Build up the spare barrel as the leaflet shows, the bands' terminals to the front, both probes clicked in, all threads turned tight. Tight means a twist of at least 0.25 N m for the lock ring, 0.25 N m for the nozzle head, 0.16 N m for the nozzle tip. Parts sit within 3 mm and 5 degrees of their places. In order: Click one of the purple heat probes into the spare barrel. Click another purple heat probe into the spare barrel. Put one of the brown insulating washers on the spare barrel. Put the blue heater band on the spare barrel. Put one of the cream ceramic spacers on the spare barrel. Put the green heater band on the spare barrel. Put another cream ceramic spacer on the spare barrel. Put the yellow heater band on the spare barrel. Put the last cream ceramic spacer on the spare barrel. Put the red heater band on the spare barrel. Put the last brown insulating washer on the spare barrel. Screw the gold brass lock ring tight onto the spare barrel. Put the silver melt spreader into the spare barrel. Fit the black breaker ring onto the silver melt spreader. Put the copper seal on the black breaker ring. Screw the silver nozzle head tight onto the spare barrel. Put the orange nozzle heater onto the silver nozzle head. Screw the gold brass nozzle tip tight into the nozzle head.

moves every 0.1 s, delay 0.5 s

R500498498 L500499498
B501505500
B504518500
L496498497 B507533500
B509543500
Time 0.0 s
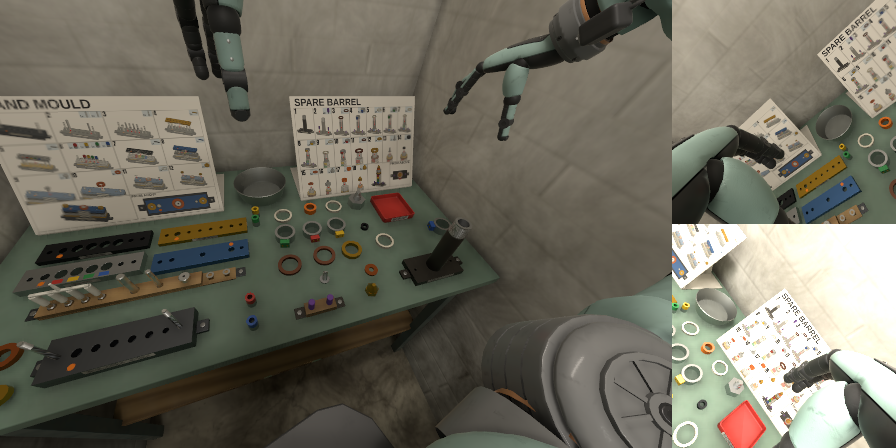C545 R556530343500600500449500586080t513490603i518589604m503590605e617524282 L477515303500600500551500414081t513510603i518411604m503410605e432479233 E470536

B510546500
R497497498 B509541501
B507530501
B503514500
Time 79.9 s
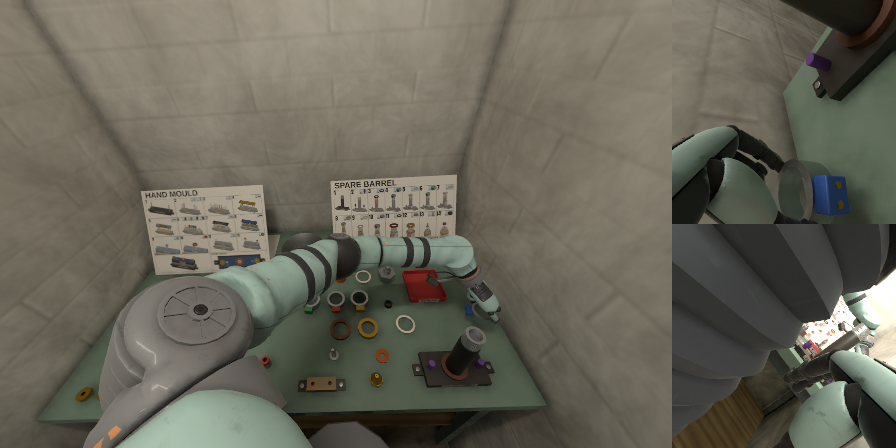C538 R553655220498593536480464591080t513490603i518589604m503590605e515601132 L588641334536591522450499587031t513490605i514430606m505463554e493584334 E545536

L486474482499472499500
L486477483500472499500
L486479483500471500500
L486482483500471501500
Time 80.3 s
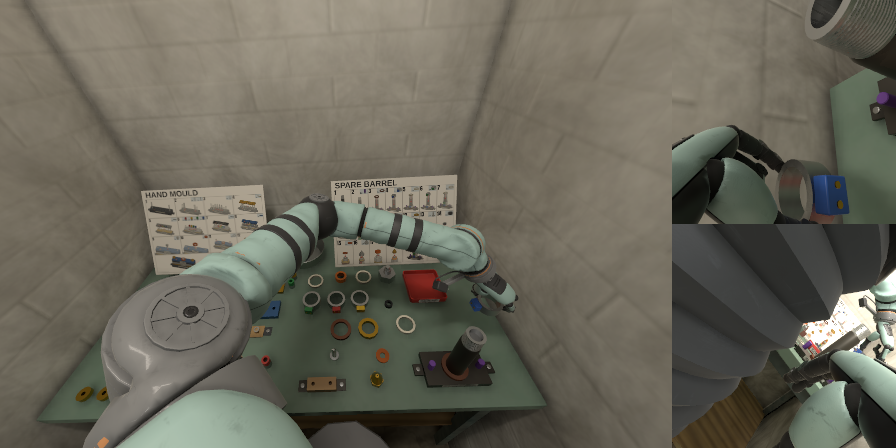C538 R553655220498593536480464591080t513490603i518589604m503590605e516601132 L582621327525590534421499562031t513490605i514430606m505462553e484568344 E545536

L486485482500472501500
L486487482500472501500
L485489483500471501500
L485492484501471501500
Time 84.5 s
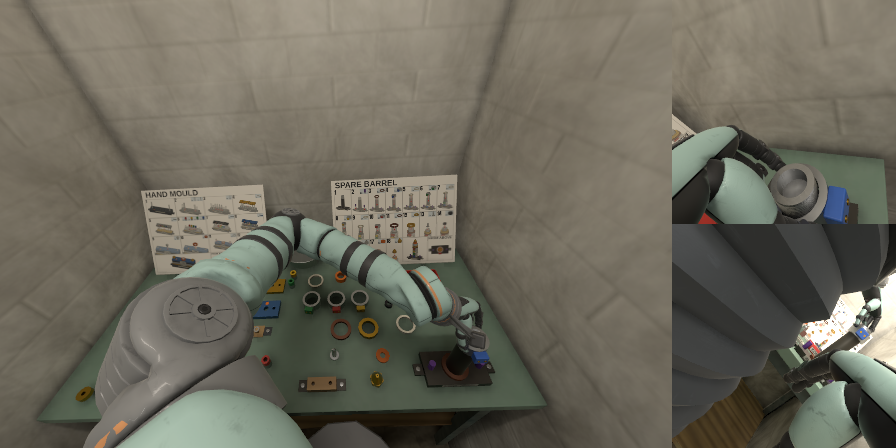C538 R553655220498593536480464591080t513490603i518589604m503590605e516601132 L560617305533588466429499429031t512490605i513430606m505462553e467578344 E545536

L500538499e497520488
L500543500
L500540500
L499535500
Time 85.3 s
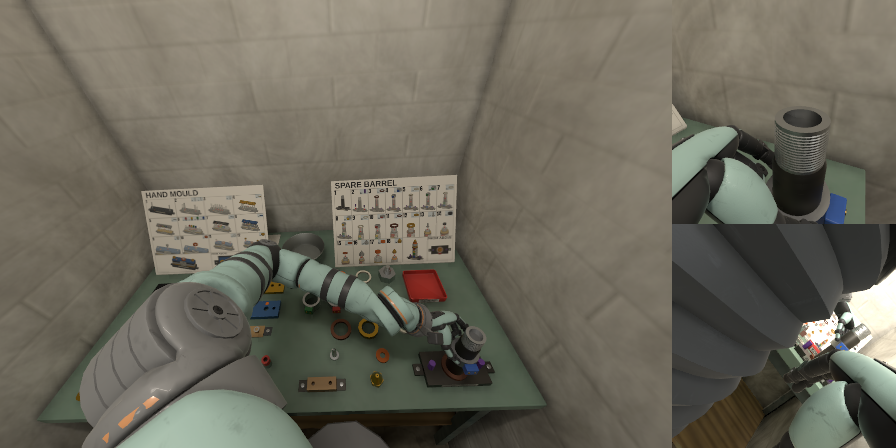C538 R553655220498593536480464591080t513490603i518589604m503590605e516601132 L560634305550570450430500429031t513490605i513430606m505462553e453594336 E545536

L500500500
hold
hold
L499500500
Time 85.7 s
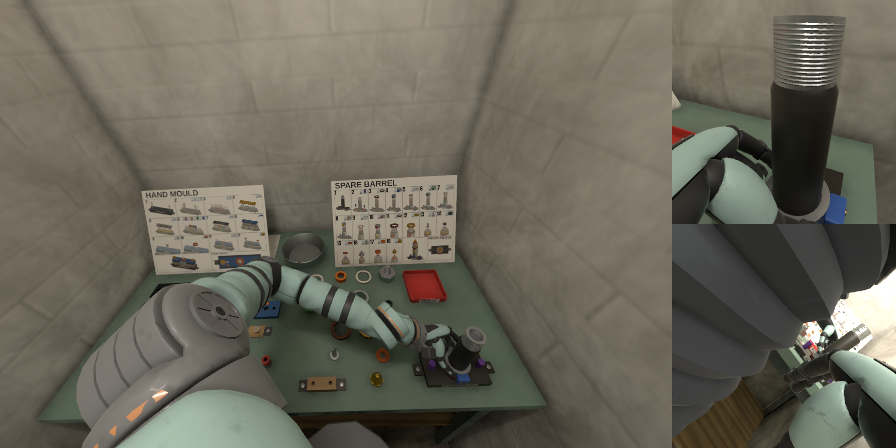C538 R553655220498593536480464591080t513490603i518589604m503590605e516601132 L560647305550570450430500429031t513490605i513430606m505462553e452601331 E545536

hold
hold
L500500499
hold
L501500500
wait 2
L500500501
hold
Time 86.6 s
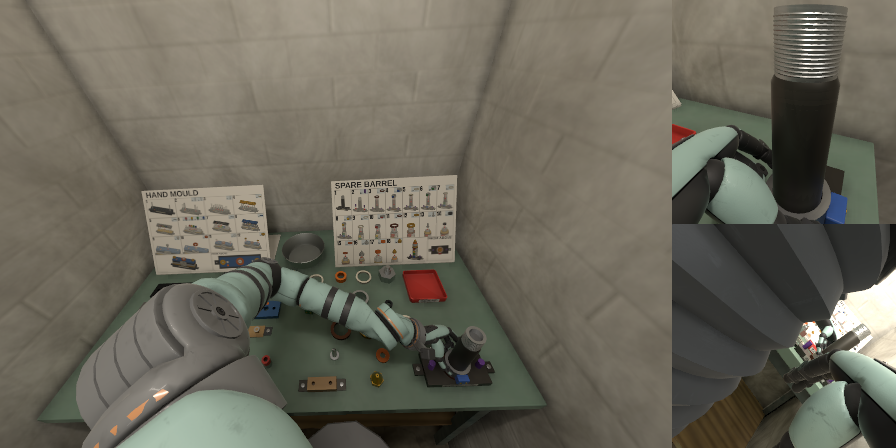C538 R553655220498593536480464591080t513490603i518589604m503590605e516601132 L560647305550570450430500429031t514490605i514430606m505462553e452601331 E545536

hold
L500500500
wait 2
Lt500494500i500507500
Lt500499500i500500501
Lt500501500i500499500
Lt500501500i500498500
Lt500502500i500498500
Lt500503500i500497500
Lt499508500i500495500m500501504
Lt499506500m500500505
Li499497499m500500505
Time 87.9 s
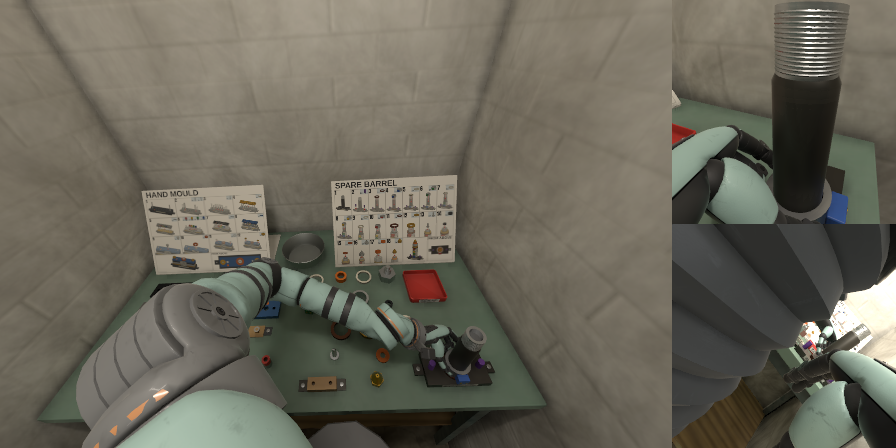C538 R553655220498593536480464591080t513490603i518589604m503590605e516601132 L560647305550570450430500429033t514491605i514429606m505462553e452601331 E545536

Lm500500505
Lm500500504
Lt499500500m500501504
hold
L499498500
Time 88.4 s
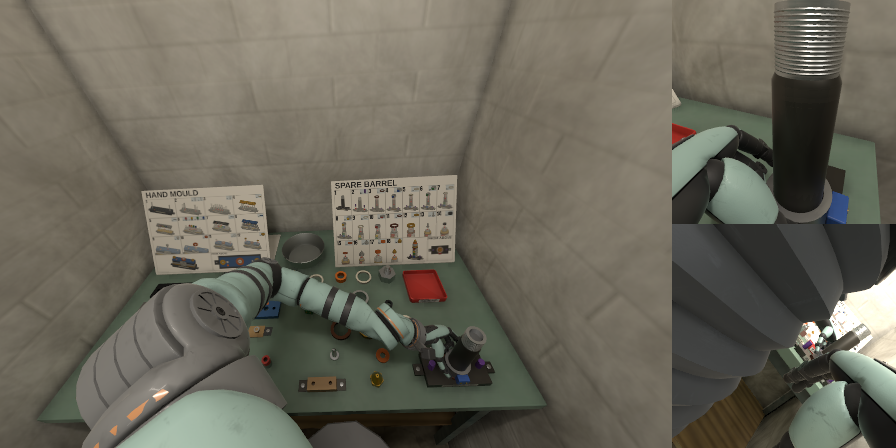C538 R553655220498593536480464591080t513490603i518589604m503590605e516601132 L560647305550571450430500429043t514498605i514424606m505463556e452601331 E545536

L495494503
L490485510
L481480519500498500500
L472480528500493500500e470478509
L466482534500488500500e463480504
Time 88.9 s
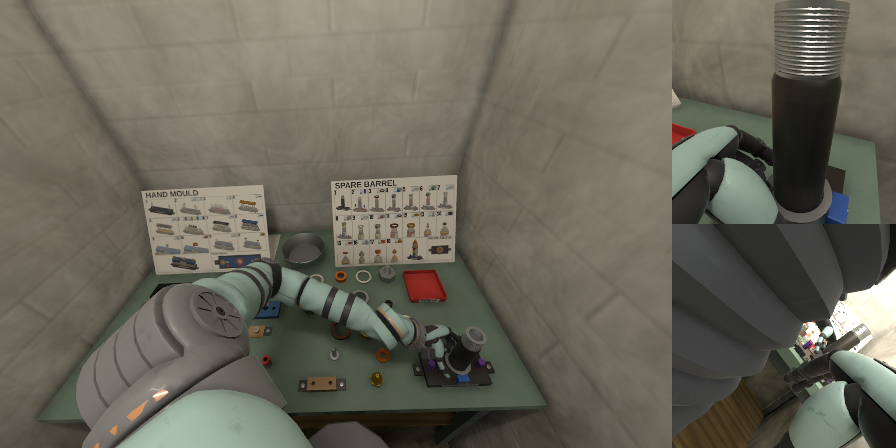C538 R553655220498593536480464591080t513490603i518589604m503590605e516601132 L560647305550571450430500429044t513499605i513423605m505464562e452601331 E545536

L464486537500486500500e461482498
L465491538500486500500e463484495
L465494538500486500500e465484493
L465496538500486500500
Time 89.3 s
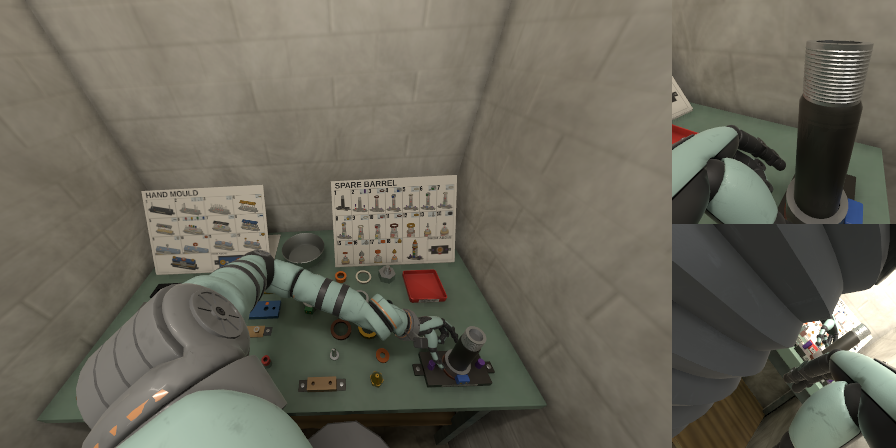C538 R553655220498593536480464591080t513490603i518589604m503590605e515601132 L555642310551571451431500428044t512499605i513423605m505464562e447596334 E545536

L465497540500486500500
L465500540501486500500
L466502539501486500500
L467503539500486500500e482491491
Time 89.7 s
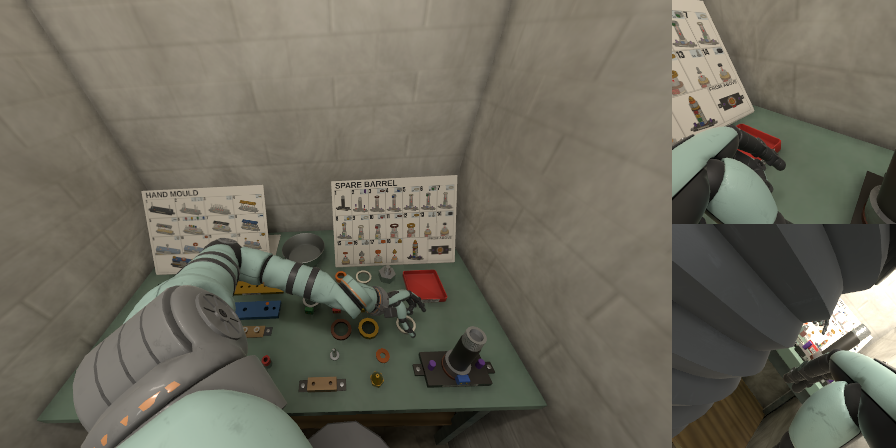C538 R553655220498593536480464591080t513490603i518589604m503590605e516601132 L540636327559571462446500416044t512499605i513423605m505464562e431588334 E545536

L467506541500485500500e485493492
L469510541501485500500e489501491
L472514540501486500500e494508491
L480519534500487500500e500516492
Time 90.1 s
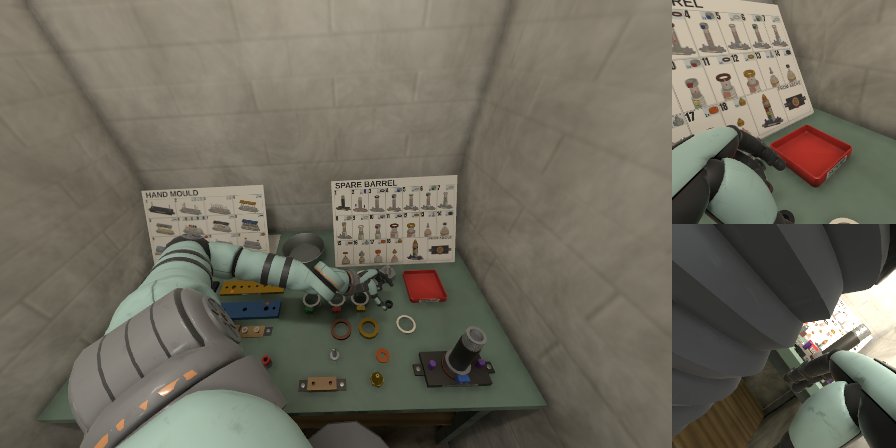C538 R553655220498593536480464591080t513490603i518589604m503590605e516601132 L524635344566571475465500406044t512499605i513423605m505464562e418581330 E545536

L492523523500489500500e507524493
L500518512501492500500
L502508504
hold
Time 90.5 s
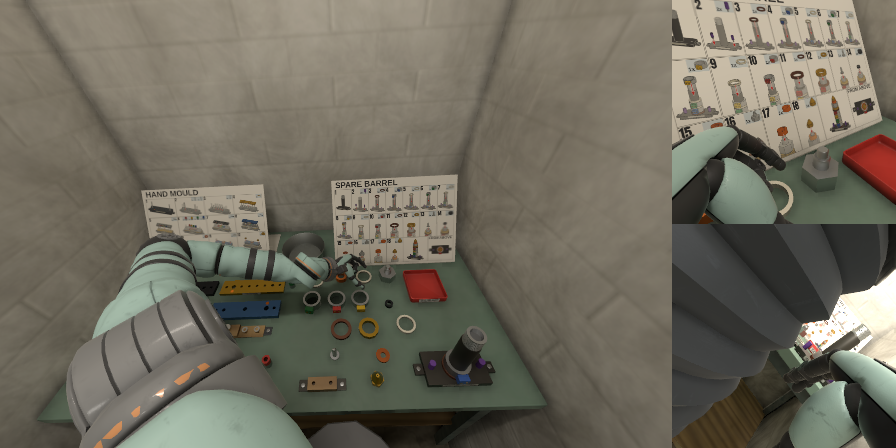C538 R553655220498593536480464591080t513490603i518589604m503590605e516601132 L510638363570571490486500401044t512499605i513423605m505464562e411578326 E545536

hold
hold
hold
L502499499
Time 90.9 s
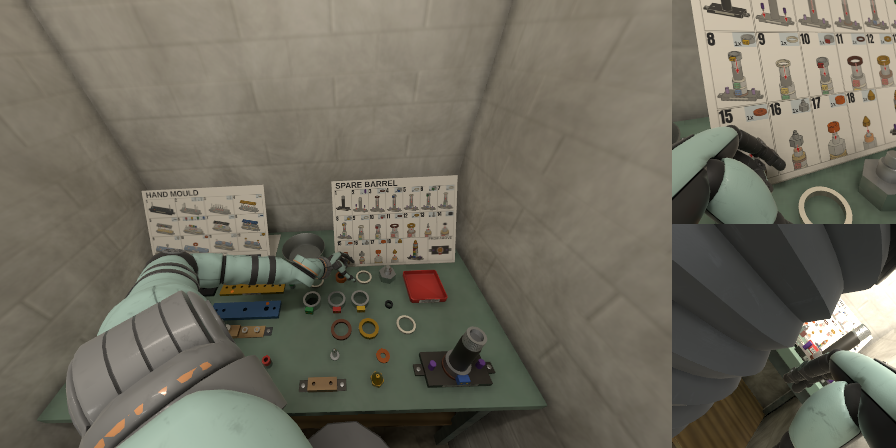C538 R553655220498593536480464591080t513490603i518589604m503590605e516601132 L504647374571570501501500400044t512499605i513423605m505464562e413586323 E545536

L503499499
hold
hold
hold
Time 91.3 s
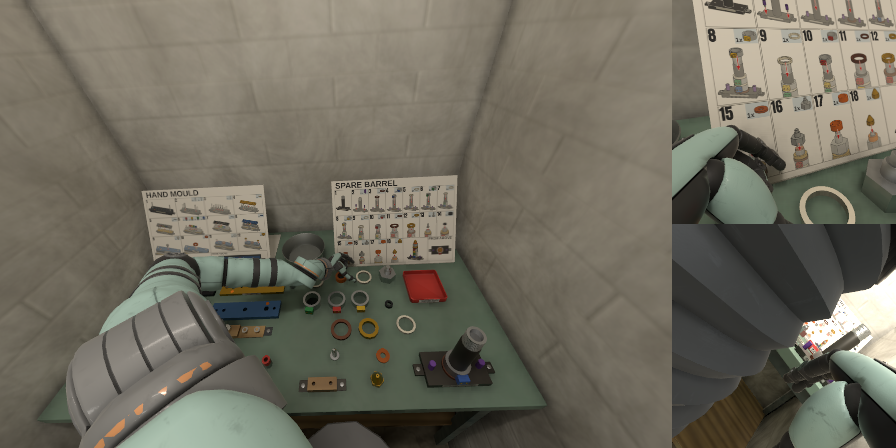C538 R553655220498593536480464591080t513490603i518589604m503590605e516601132 L505648375571570502502500400044t512499605i513423605m505464562e413587323 E545536

L506504499
L512510499
L515513500500500501500
L515513500
L512510499
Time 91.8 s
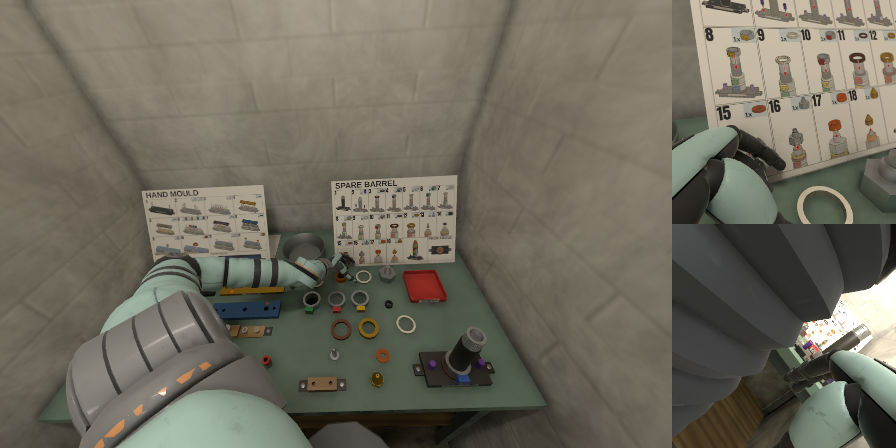C538 R553655220498593536480464591080t513490603i518589604m503590605e516601132 L505648374571570502502500400044t512499605i513423605m505464562e413587323 E545536

L508506499500500500500
L504502499
hold
hold
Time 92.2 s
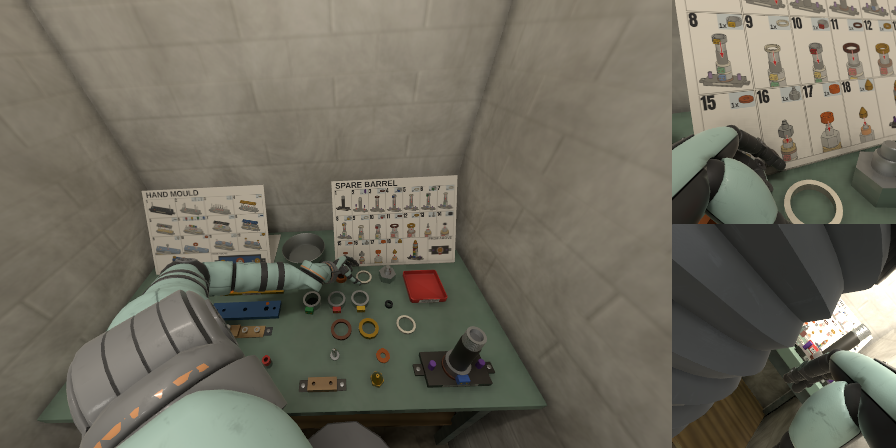C538 R553655220498593536480464591080t513490603i518589604m503590605e516601132 L509652374571571502502500400044t512499605i513423605m505464562e417592323 E545536

hold
Lt499500499
L501498500
hold
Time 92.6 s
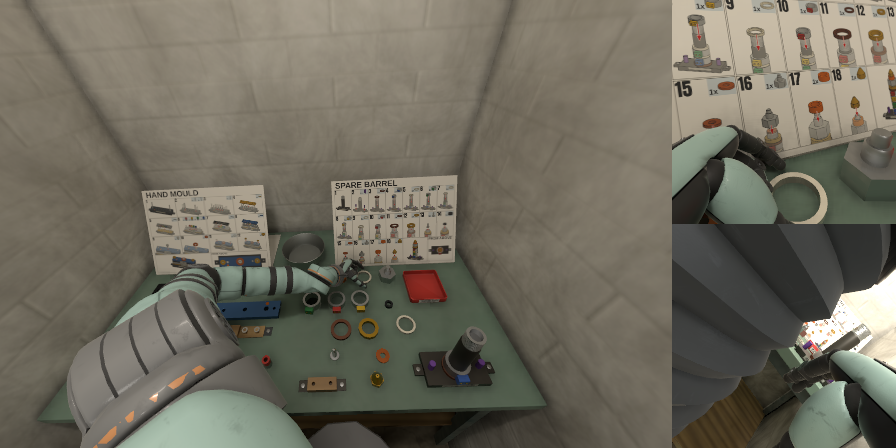C538 R553655220498593536480464591080t513490603i518589604m503590605e516601132 L513656374571571501502500400043t513499605i513423605m505464562e421596323 E545536

hold
L500499500
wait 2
Lt500500501
Lt500493500i500506500
Lt500494500
Lt500496500i500506500
Lt500496500i500506500
Lt500496500i500506500
hold
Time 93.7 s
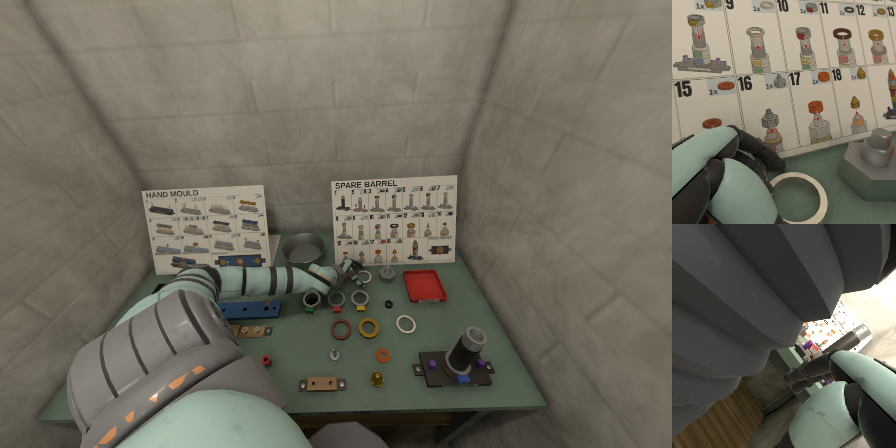C538 R553655220498593536480464591080t513490603i518589604m503590605e516601132 L513656375571571501502500400043t513499604i513423605m505464562e421596323 E545536

Li500503500
Lt500491500i501510499m500500498
Lt500484499i501516498m500500497
Lt500482498i501518497
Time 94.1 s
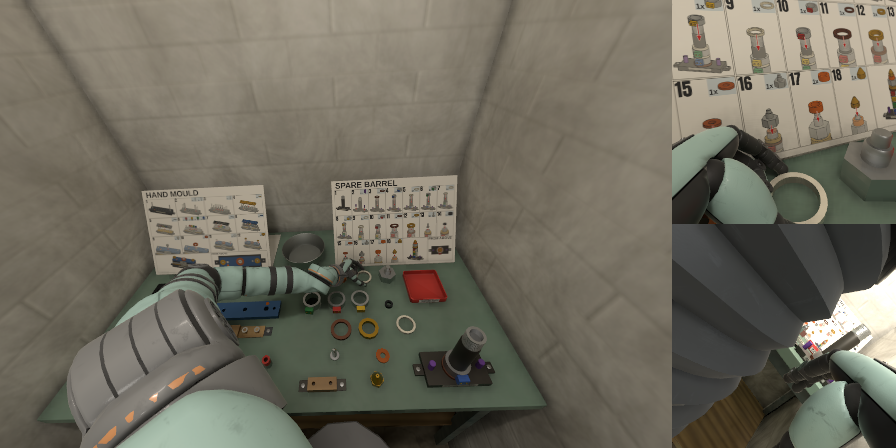C538 R553655220498593536480464591080t513490603i518589604m503590605e516601132 L513655375571571501502500400034t513493604i513430605m505464562e421596323 E545536

Lt500480497i501519497m500500497
Lm500500497
hold
Lm500500497
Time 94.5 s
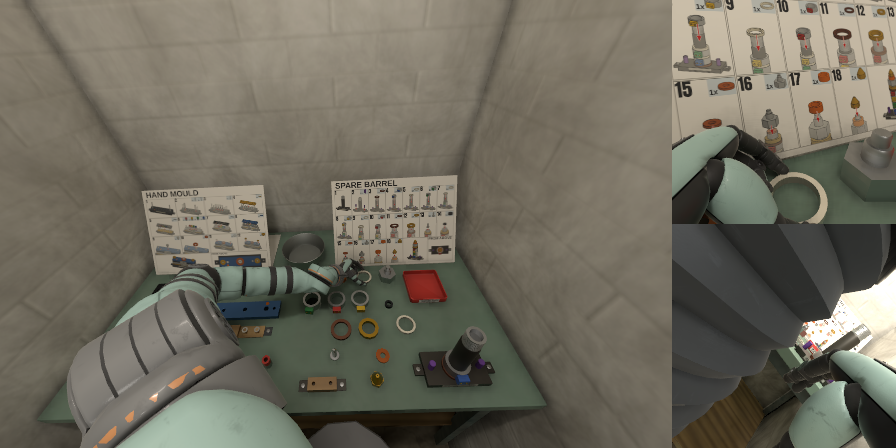C538 R553655220498593536480464591080t513490603i518589604m503590605e516601132 L513655375571571501502500400032t513492604i513432605m505464561e421596323 E545536

hold
L501492499
L501481498m500500498
L505470493500503500500e494478511
L513463483500508500500e495472515
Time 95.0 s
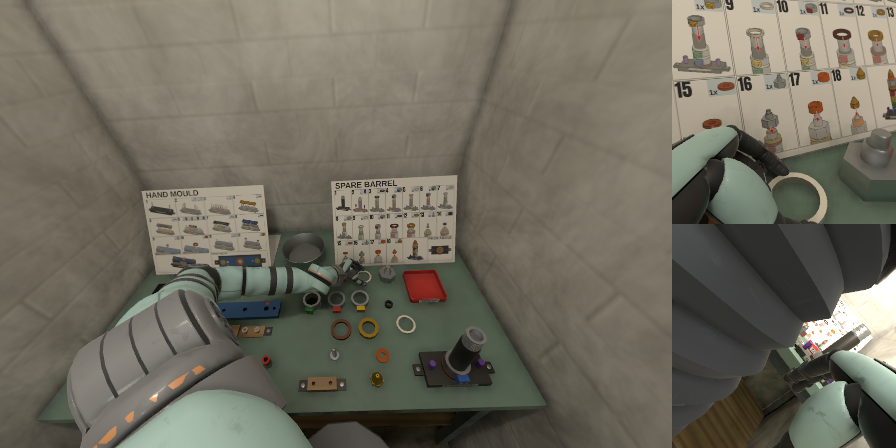C538 R553655220498593536480464591080t513490603i518589604m503590605e516601132 L513655375571571501502500400030t513491604i513433605m505464557e421596323 E545536

L519462475500511500500t502482498m500499499e497473515
L521465470500512500500t501486497i501513497
L524467467500513500500t501490498i501509498
L521475472499510500500t499505502i499495503m500501509
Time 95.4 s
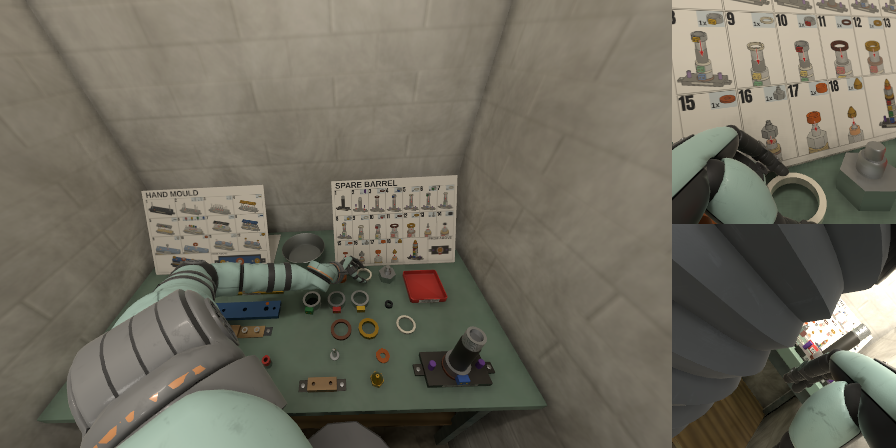C538 R553655220498593536480464591080t513490603i518589604m503590605e516601132 L513650374571571501502500400030t512490604i512433605m505464554e420594324 E545536

L510488485499505500500t499506503i499494504
Lt499504503i499495503m500500508
L500498500500501499500t500499501i500501501
Lt500496500i500504500
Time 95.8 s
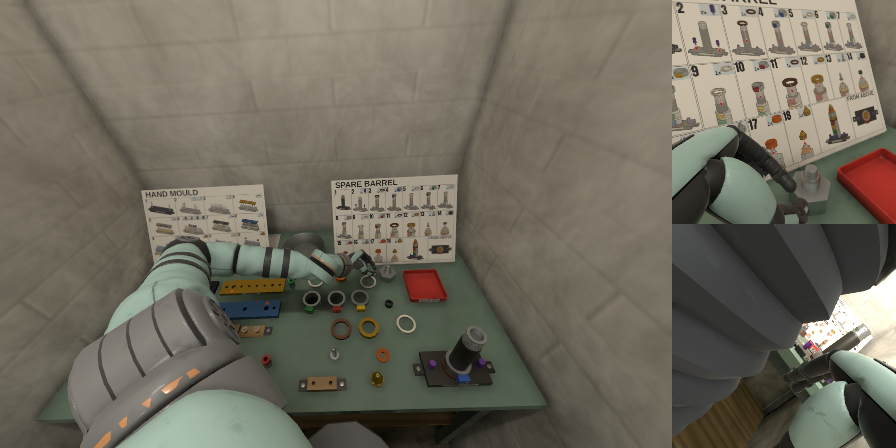C538 R553655220498593536480464591080t513490603i518589604m503590605e516601132 L521635362570571490486500401000t514470602i514454602m505463553e418582330 E545536

Lt500495500i500504500
Li500505500
Lt500497500i501505500
Lt500496500i501505499
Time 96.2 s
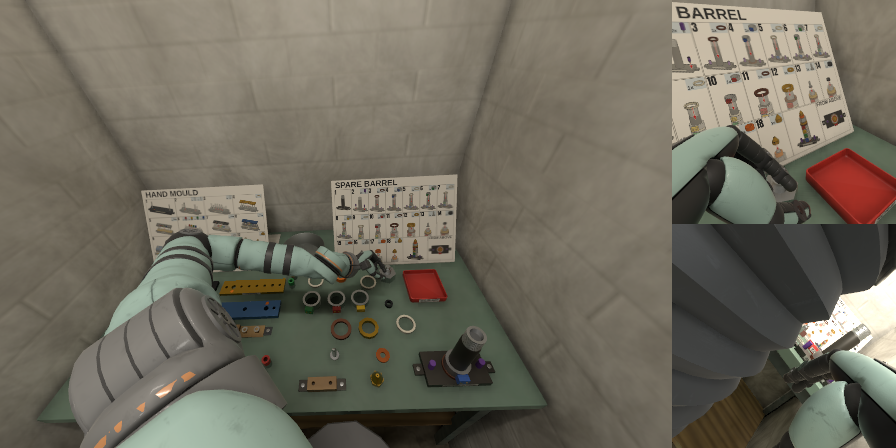C538 R553655220498593536480464591080t513490603i518589604m503590605e516601132 L525630356569571485479500402005t513474604i513449605m505464562e420579332 E545536

hold
L500500502500500501500t499496500
L498504506501500504500t500498500i500501500e501504499
L496508511501501507500t500496499i500504499m500500498e501508497
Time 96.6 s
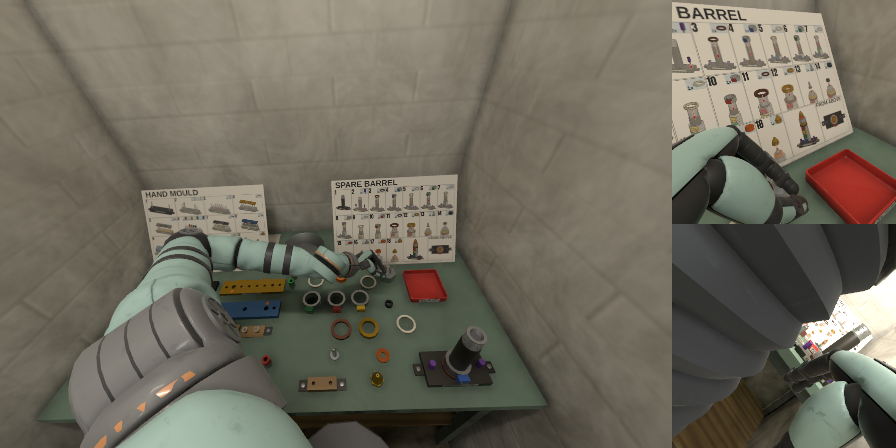C538 R553655220498593536480464591080t513490603i518589604m503590605e516601132 L525630357569571485479500402000t513469604i514454606m505463562e419579332 E545536

L494512514500502509500m500500497e502510497
L491515517500503510500t500493498i501508498e503513496
L490517518499505511500t500496499i501505499m500500497e504515495
L489518516497507511500e505516494
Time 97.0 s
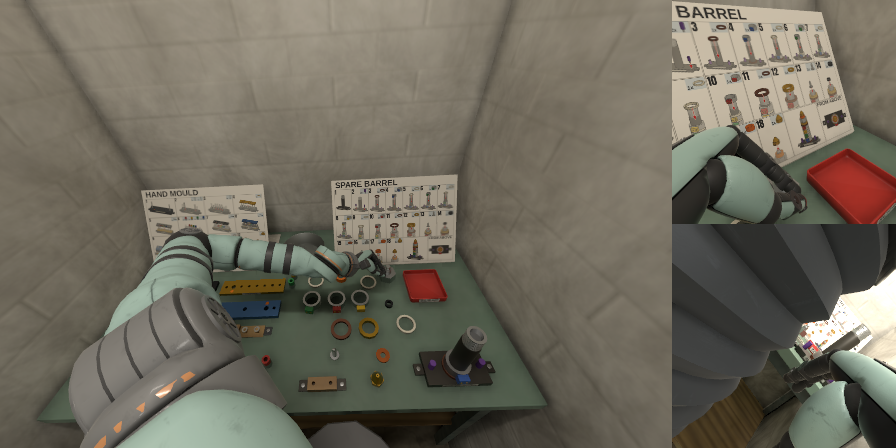C538 R553655220498593536480464591080t513490603i518589604m503590605e516601132 L525631357568572485479500402000t513467605i514456605m505463562e420579332 E545536

L488518514495509509500t501495498i501505498m500500498e505518492
L488516511494512505500e505519491
L489512508494514501500i501504498e505519491
L491508506496514496500e504518491
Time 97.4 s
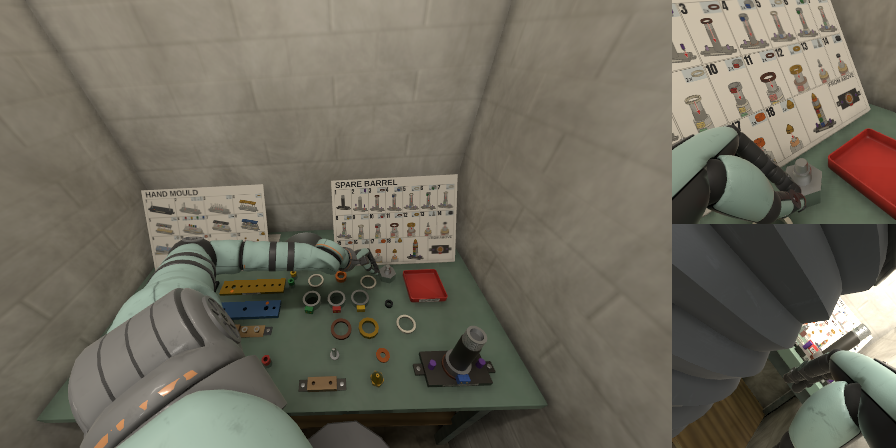C538 R553655220498593536480464591080t513490603i518589604m503590605e516601132 L521637364557580482475497403000t513466605i514457605m505463560e421584330 E545536

L492506505497513492500t500496499e504516490
L493503505499511490500i500504499e504515490
L494500505501509488500
L495498504502507488500
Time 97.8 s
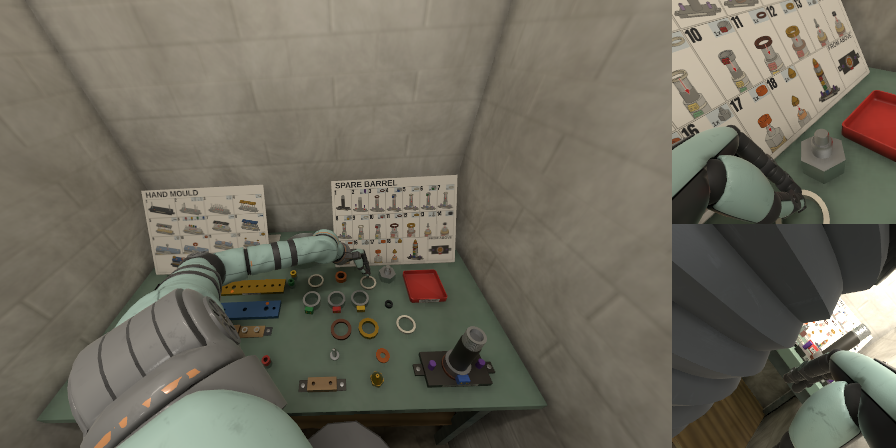C538 R553655220498593536480464591080t513490603i518589604m503590605e516601132 L515646370544583467461485409000t513466604i514458605m505463558e423591327 E545536

L496497504503504490500
L497498503502502493500e501504496
L498498502501501496500
hold
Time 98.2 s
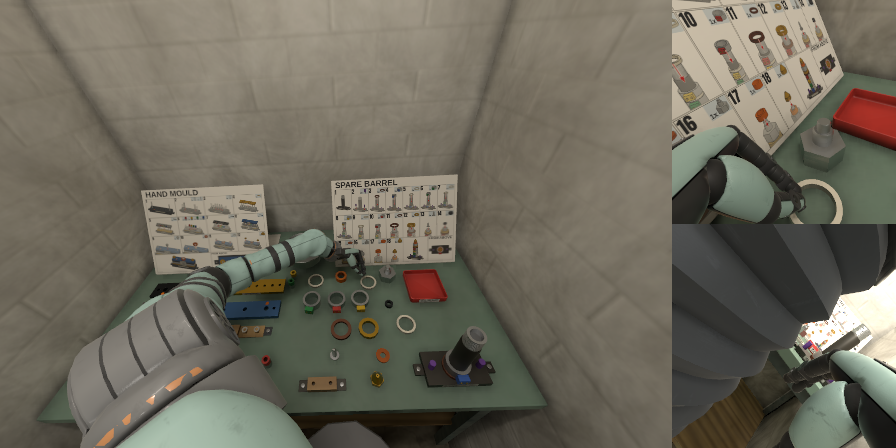C538 R553655220498593536480464591080t513490603i518589604m503590605e516601132 L512648372548576456443489419000t512466604i514457605m505463557e425599323 E545536

hold
L501499499
Lt500501499i500499500
L502500498t500516501i499484502m500500502
